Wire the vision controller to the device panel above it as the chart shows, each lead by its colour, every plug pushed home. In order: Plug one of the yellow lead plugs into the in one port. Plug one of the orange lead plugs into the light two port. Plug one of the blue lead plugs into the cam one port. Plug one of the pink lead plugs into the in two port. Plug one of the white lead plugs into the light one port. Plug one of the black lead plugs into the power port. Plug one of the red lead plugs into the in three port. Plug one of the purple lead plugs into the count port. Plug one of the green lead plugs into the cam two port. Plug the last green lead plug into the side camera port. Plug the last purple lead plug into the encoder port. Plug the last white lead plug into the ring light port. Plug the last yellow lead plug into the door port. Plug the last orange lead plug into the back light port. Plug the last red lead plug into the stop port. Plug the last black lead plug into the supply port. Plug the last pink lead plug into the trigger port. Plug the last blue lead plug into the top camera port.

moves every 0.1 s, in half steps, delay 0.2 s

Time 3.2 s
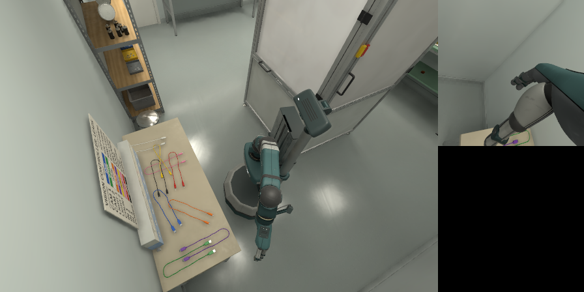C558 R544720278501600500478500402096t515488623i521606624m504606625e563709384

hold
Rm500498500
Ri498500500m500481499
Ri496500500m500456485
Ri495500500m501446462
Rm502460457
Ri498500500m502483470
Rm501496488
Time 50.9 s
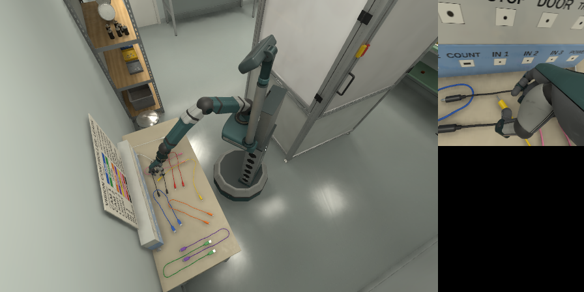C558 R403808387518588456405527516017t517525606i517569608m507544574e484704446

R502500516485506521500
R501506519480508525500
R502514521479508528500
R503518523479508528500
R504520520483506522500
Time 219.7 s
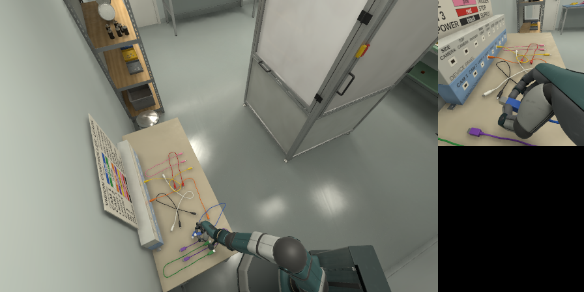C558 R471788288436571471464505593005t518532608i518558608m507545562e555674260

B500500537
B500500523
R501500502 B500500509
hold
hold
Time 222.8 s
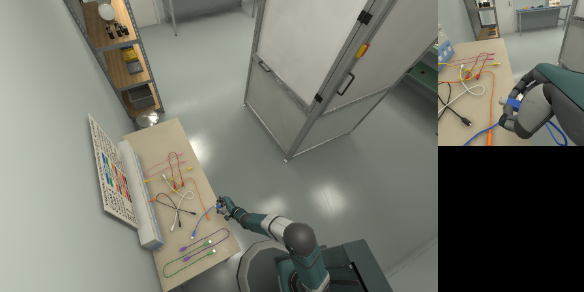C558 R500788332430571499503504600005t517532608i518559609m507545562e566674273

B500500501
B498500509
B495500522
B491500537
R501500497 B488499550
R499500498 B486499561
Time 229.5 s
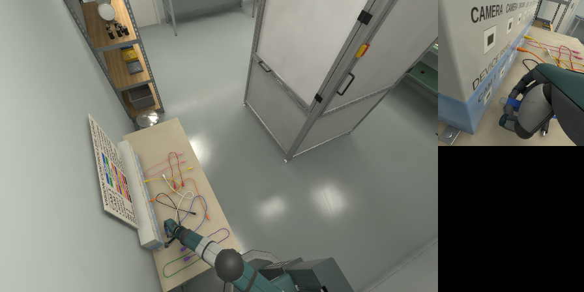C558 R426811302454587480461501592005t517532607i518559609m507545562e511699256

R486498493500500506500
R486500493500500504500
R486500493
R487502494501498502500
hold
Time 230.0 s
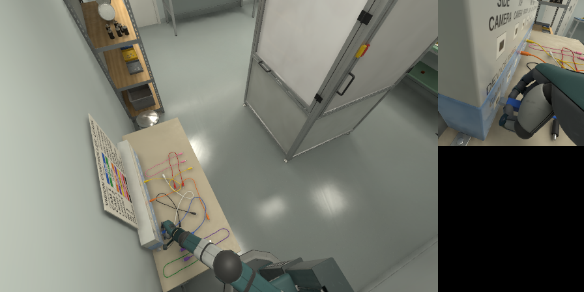C558 R422810300449584480462499592005t517532607i518559609m507545562e509700255

hold
hold
R495502498
R492504497498500501500
R490504496
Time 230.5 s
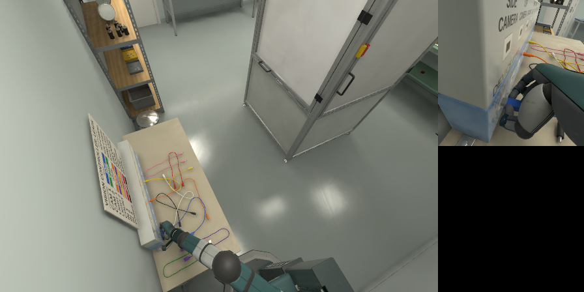C558 R421810300449584480461498592005t516533607i518559609m507545562e509701255

R487504494
R486502493501498502500
R484502493
R486502493500498500500
hold
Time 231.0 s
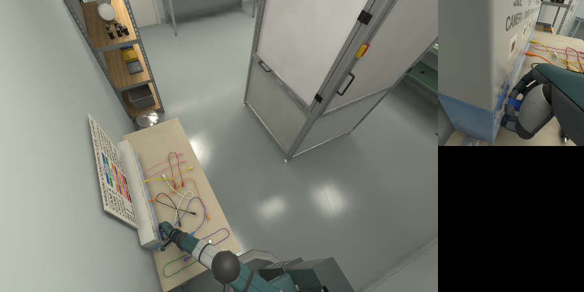C558 R419811299448583480461498592004t514533606i518559609m507545562e508702255

R487502494
hold
R486502493
R487502490
R487502488502496499500
R486504491
R484506493
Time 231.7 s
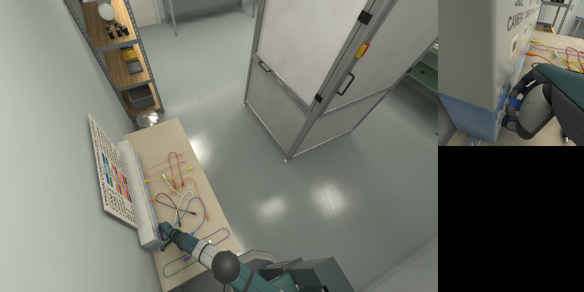C558 R419811299448583479461499592004t513534606i518560609m507545562e508702255

R483506496
R481504497
R481502497
R481498497
R483498494
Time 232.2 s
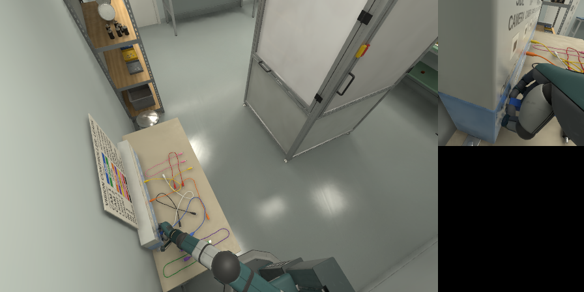C558 R419811299448583479461499592004t514534606i518560608m507545562e508702255

R484496491
R484498493
R483500494
R483502494
R482502492
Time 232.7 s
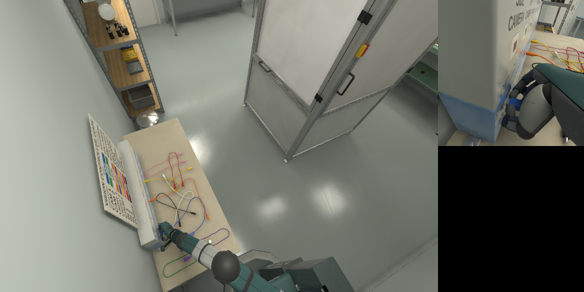C558 R419811299448583479461499592004t514534606i518560608m507545562e508702255

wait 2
R487500494502498499500
R490500497500500500500
R495500498
R498500501
R498500501502500499500
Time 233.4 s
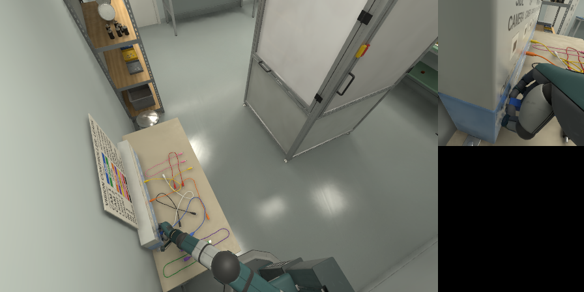C558 R419811299448583479462499592004t514534606i518560608m507545562e508701255

hold
R497500499
hold
R498500501t505515491i504483490
Rt502505497i501494497
R500500500500500500500t500499500i500501500
Rt500496501i500503500
Rt499494502i499505500
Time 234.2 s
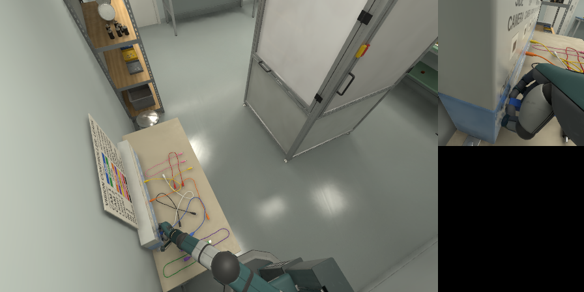C558 R419811299448583480462499592004t514534606i518560609m507545562e508701255

R501500502t501491499i499511499m500499505
R503496501t502494499i499507499m500498507
R510484503500502500500t503497499m500498507
R515470505m500500506
R518466508500504500500m500500505
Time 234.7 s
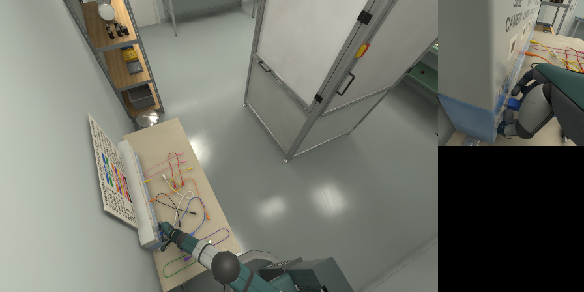C558 R420809299448583480462499593017t515524606i517570608m507543569e509700255

R516468507
R510482503
R503494501
hold
hold
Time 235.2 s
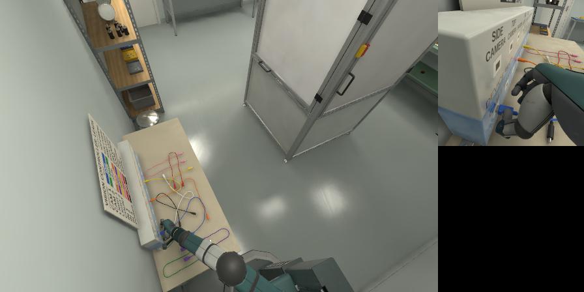C558 R423803301447583481464499593017t516524606i517570608m507543574e512695254

R504508500509498507500t501505500i500495500
R508518503520494512500
R509524505523492515500i501495500
R509522505525494514500i501496500
R510522504525494514500
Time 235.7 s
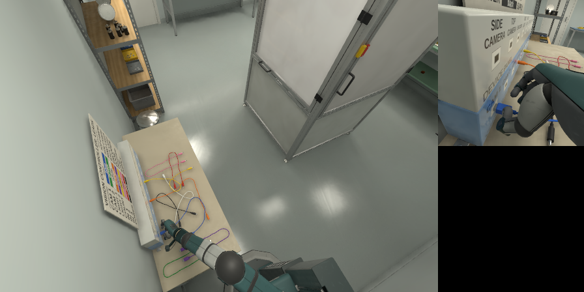C558 R424806302442581488461486591011t517529606i517565608m507543574e511698255

R509520505523496515500t500502500i500498500
R508518503518496512500t500499500
R505514502514498507500t500502499i500496498m500500499
Rt501502500i500499500m500501500
R500502500503500501500t500502499i500498499
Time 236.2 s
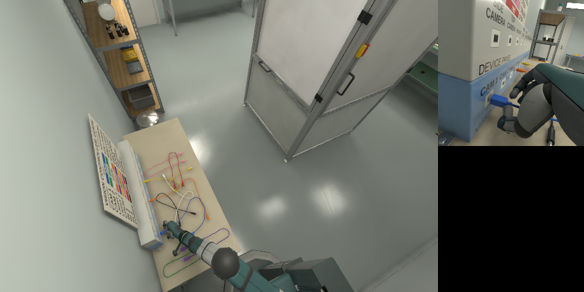C558 R426811303434575500460465585007t517530606i518561607m507543574e508705258

R500500500t500501501i500502501
Rt500500501
Rt500504501i500496501
Rt500505500
Ri500495500
Rt500498500i501494500
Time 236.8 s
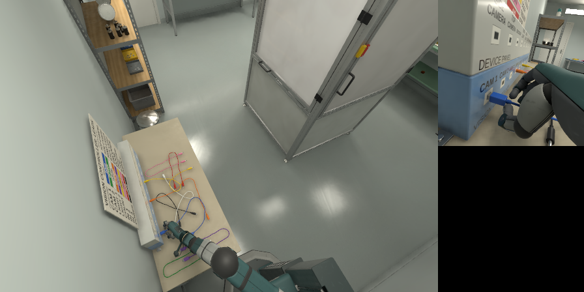C558 R426811303434575501460464584003t517534607i518559608m507544574e508705259

Rt501500498i501498498
Rt501505497i501496497m500500498
Rt501509495i501494495m500500497
Rt501509496m500500497
Rt501510496i501491496m500500497
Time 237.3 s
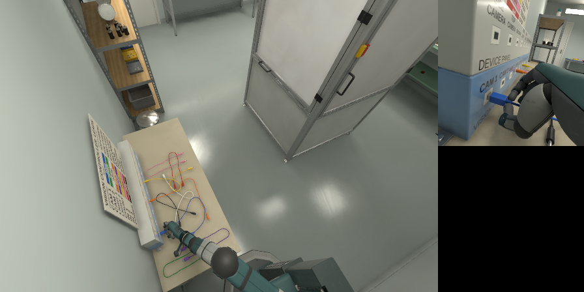C558 R426811303434575501460464584001t518534606i519556607m507544573e508705259

R498500501m500500497
R497500499497500499500i502491495m500500497
R495500498i502490494m500500497
R495500498497500499500
R490500496496500500500t502510495m500500497
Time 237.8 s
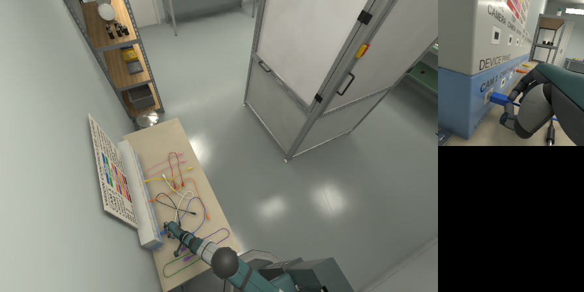C558 R426811303434575500460465585000t517535606i519556608m507544568e508705258

R486502493495500498500
R482502492494498496500m500500497
R484502493494500496500
R483500494
hold
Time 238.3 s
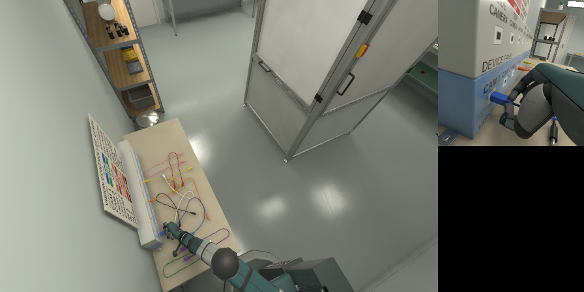C558 R425811302436576497460470586000t517534606i519555607m507544564e508704258

R488502498504498500500
R494502502507498501500
R494502502
hold
R494502500
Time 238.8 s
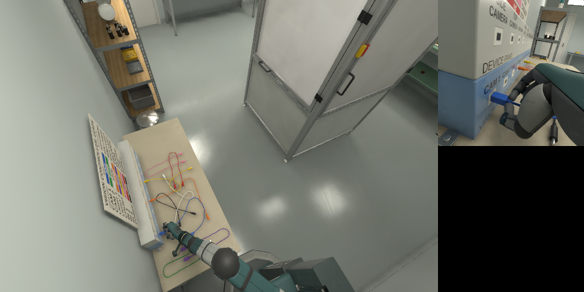C558 R425811302435576497460468586000t517535606i519556607m507544563e508704258

R494502502502500499500
hold
Rt501508497i501493497m500501500
Rt500503499i500497499m500501500
Rt500499500i500501500m500499500
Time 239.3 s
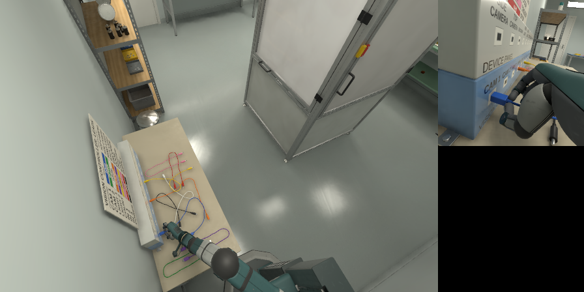C558 R425811302435576498460468586001t517535606i519556607m507545563e508704258

Rt500496500i500503500m500499500
Rt500494500i499505500
R496500500t500490500i498515501m500499505
R496498500500500500500t500493500i498517502m500499507
R498500501i498516502m499500508
Ri499503501m499501506
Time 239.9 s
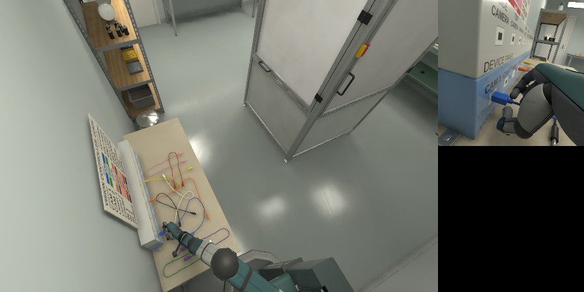C558 R424811302435576498459468586016t517525606i517568607m507543567e507705258

R503500503i500497500
Rm500500502
hold
R501500497i500499500
hold
hold
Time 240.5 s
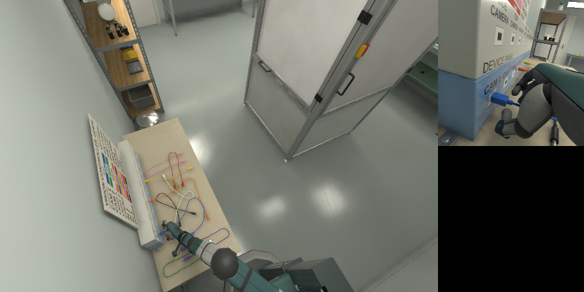C558 R425811302435576498460468586018t517524606i517570607m506543574e508704258

hold
hold
R502500499
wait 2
R500498500
R502496499498500501500
R504494500
R512482502500502500500
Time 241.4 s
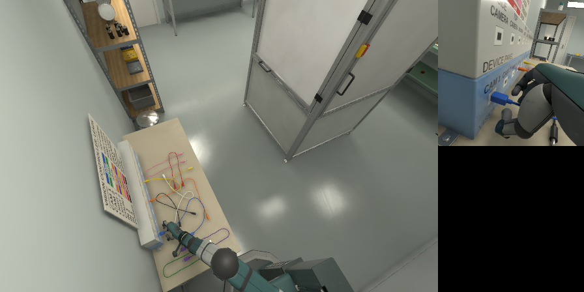C558 R425811302435576498460468586017t517524606i517570607m506543574e508704258

R518470502
R522468500500502500500
R518472502
R509484501
R504496499500500500500
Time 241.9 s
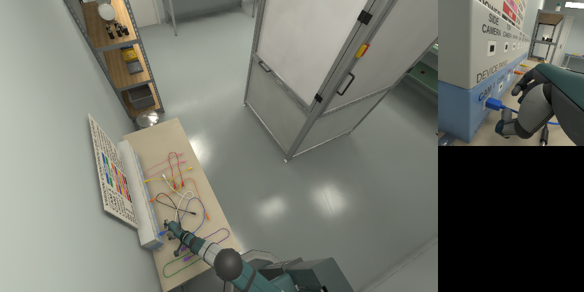C558 R429805302435576498461468587017t517524606i517570607m506543574e512698257

hold
R500500500
R502496499499500498500
R511480496504496488500
R523462489509488473500
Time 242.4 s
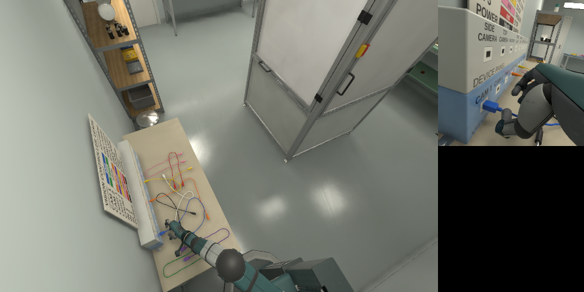C558 R430804302435576499461468587017t517524606i517570607m506543574e512697256

R538450481513480456500
R546446475514470443500
R550450474515462434500
R550458474513454430500
R550470474510448434500
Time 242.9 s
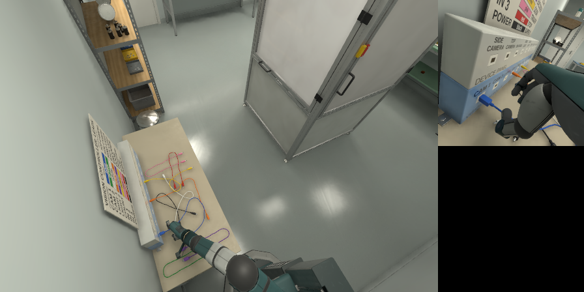C558 R440793298466594499437478575017t517524606i517570607m506543574e525680248

R550480474506448439500
R544490476502456452500
R534498482499466466500
R520502490499482481500
hold
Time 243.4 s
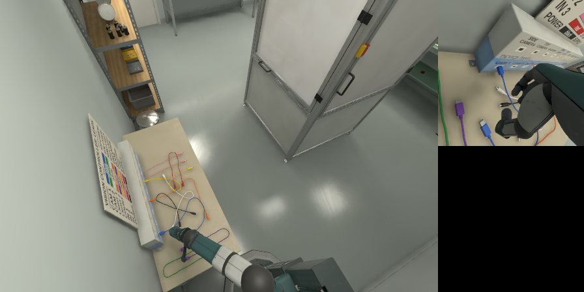C558 R455788292517599504410514541017t517524606i517570607m506543574e530675244

hold
R500500500499500498500
hold
hold
hold
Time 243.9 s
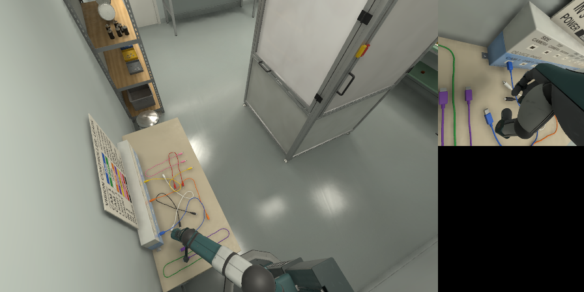C558 R457788291523597504409520536017t517524606i517570607m506543574e530676244

B499500502
B496500506
B492500511
B489500514
B486500517
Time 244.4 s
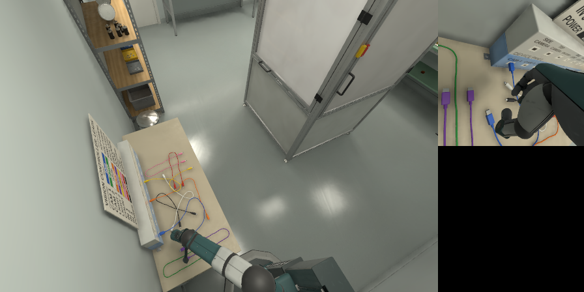C558 R457788288523597504408520534017t517524606i517570607m506543574e531676243

B483500522
R499500498 B480500526
B477500530
B475499534
B472499539
